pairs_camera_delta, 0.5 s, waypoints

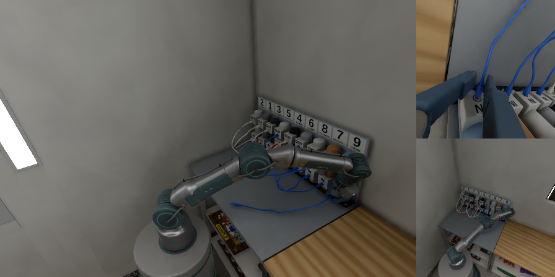R 542 254 1062, 0 61 79, -46 -70 55, 19. Base. Camera 867, -13 -87 -48

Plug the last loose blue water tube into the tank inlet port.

position x=-16 y=+9 z=+0 rotation rx=+1.3 ry=+2.3 rz=-0.9 | base forward=+0 left=+0 turn_left=+0.0
